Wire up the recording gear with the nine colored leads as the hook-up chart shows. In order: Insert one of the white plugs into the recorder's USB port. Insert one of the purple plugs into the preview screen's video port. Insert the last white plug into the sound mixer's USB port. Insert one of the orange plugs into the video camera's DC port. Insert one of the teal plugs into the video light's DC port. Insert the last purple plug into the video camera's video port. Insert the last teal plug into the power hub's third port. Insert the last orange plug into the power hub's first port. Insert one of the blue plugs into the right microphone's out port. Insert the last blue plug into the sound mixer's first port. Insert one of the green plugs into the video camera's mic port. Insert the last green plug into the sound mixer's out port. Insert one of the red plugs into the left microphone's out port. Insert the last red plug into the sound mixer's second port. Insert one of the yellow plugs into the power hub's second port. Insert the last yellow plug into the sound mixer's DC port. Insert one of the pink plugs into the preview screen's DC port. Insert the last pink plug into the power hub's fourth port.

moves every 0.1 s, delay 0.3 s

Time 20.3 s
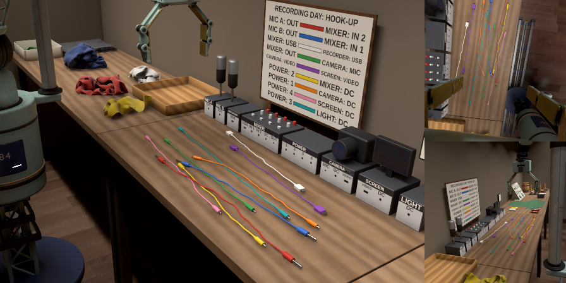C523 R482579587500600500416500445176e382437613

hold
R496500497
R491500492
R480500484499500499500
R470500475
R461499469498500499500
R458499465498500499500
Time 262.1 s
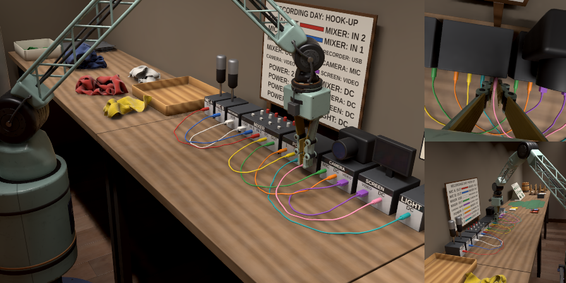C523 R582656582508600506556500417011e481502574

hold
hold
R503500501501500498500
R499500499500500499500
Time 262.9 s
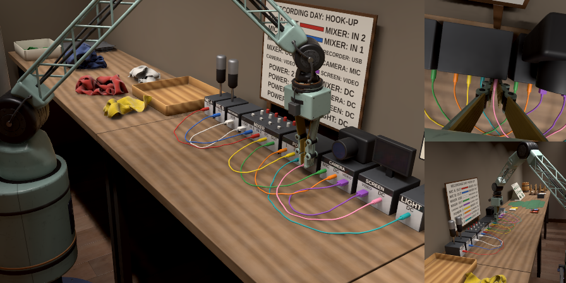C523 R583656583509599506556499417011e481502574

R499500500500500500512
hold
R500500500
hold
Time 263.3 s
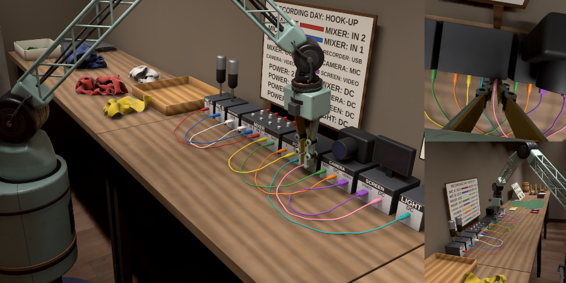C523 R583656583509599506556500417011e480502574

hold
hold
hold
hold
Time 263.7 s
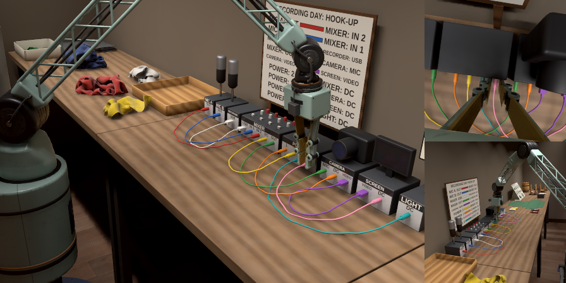C523 R583656583509599506556500417023e480502574

R498493499
R495483497500500500517
R488469492
R482461487
R473459482
R467462478500500501500
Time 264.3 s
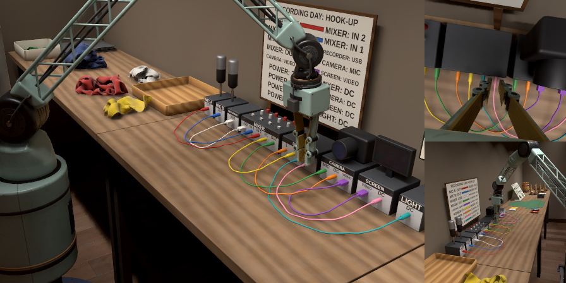C523 R581652582509599506556500417023e479500574

R462466475
R463468475
R468474479
R475479483
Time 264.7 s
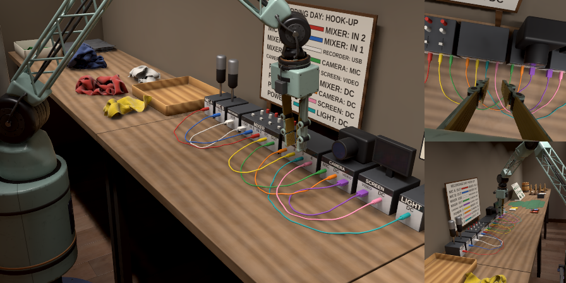C523 R570636574510599506556499417040e465488570

R483486488
R489491493
hold
R499499499
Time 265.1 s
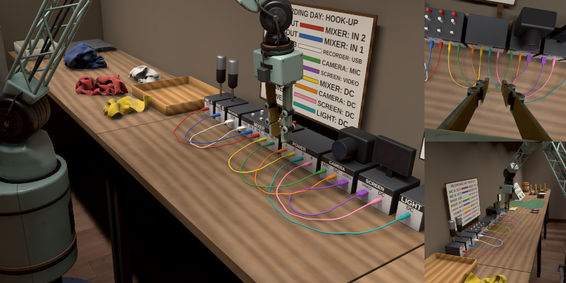C523 R557625566511599506556499417040e450478566

hold
hold
hold
R500501500
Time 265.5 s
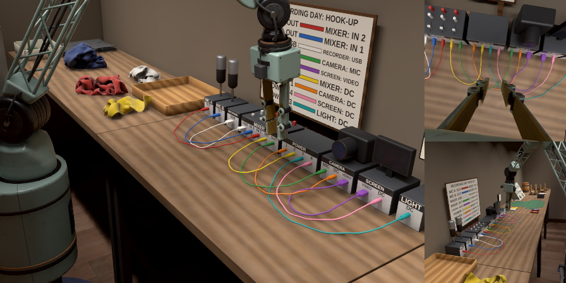C523 R555624564509599506556500417040e448477565

hold
hold
hold
hold
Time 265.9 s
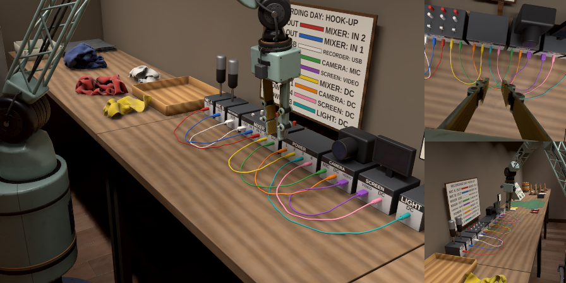C523 R556624564509599506556500417040e448477565

hold
hold
hold
hold
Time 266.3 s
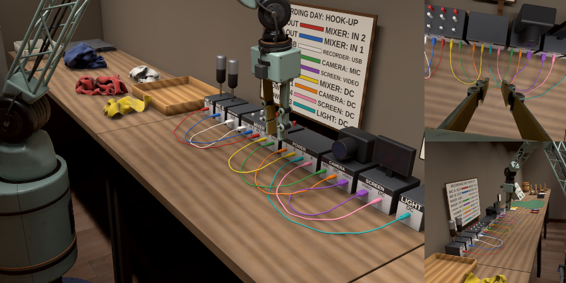C523 R556624564509599506556500417040e448477565

hold
hold
hold
hold
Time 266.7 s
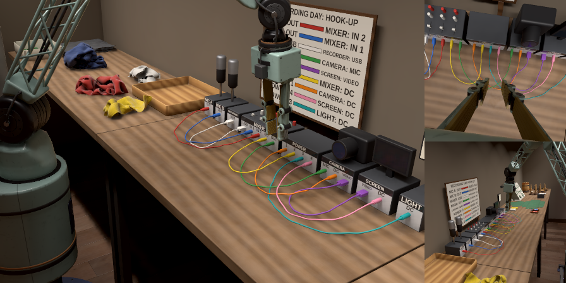C523 R556624564509599506556500417040e448477565

done
